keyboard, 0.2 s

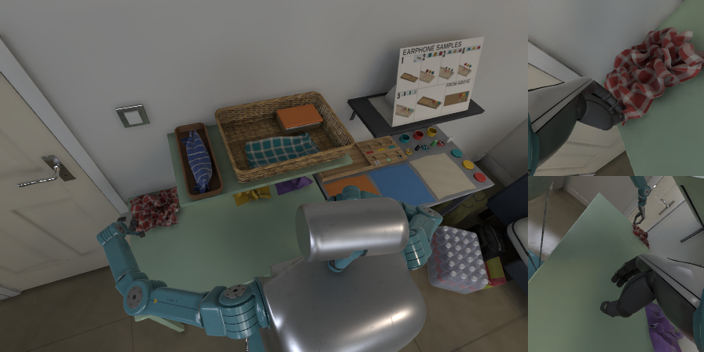R 266 1014 488, -3 100 1, -100 -3 1, 44, tips 15 17 124, 21 76 125, 5 76 125. L -492 1073 463, -1 100 3, 32 3 -95, 0, tips 16 -44 123, 21 -58 125, 5 -55 124. Base. Camera 1095, 5 81 58, 100 -6 0

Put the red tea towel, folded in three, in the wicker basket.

L> d4 r12 s3 e1 thumb 0 -1 -1 index 0 1 0
